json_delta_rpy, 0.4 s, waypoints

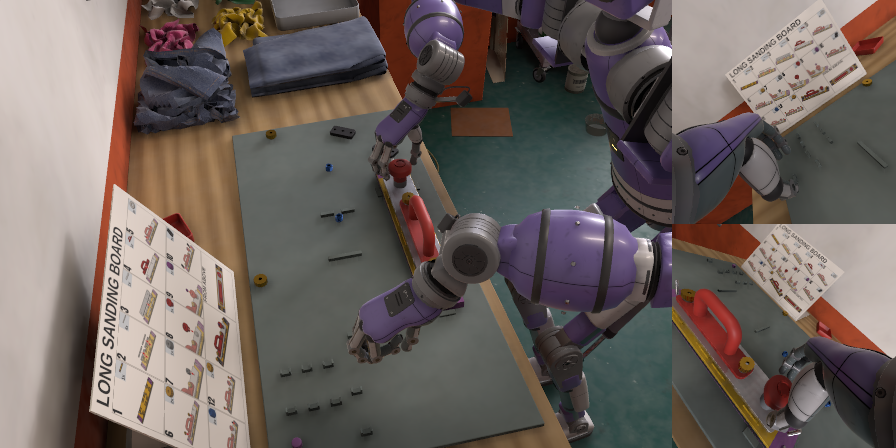R 429 -122 90, 0 0 -100, 95 31 0, 56, tips 14 11 124, 24 82 125, 7 82 125, -10 40 64. L 573 350 160, 0 0 -100, -100 1 0, 38, tips 15 -20 124, 24 -73 125, 6 -73 125, -10 -40 66. Base. Camera 695 855 915, -9 -71 -70, -98 19 -7

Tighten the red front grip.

{"right": {"position": {"x": -1.3, "y": 0.8, "z": -1.0}, "rotation": {"roll": -0.3, "pitch": 0.0, "yaw": -0.6}, "grip": 0.57, "thumb": {"thumb_x": 0.6, "thumb_y": 2.6, "thumb_z": 0.0}, "index": {"index_x": -0.5, "index_y": -2.4, "index_z": 0.0}, "middle": {"middle_x": 0.0, "middle_y": -1.9, "middle_z": 0.0}, "ring": {"ring_x": 0.0, "ring_y": 0.1, "ring_z": 0.4}}, "left": {"position": {"x": 0.1, "y": 0.0, "z": -0.2}, "rotation": {"roll": -0.2, "pitch": -0.1, "yaw": -0.5}, "thumb": {"thumb_x": 0.1, "thumb_y": 0.1, "thumb_z": 0.0}, "index": {"index_x": 0.0, "index_y": -0.1, "index_z": 0.0}, "middle": {"middle_x": 0.0, "middle_y": -0.1, "middle_z": 0.0}, "ring": {"ring_x": 0.0, "ring_y": -0.4, "ring_z": -0.5}}, "base": {"forward": 0.4, "left": -0.2, "turn_left": 0.0}}
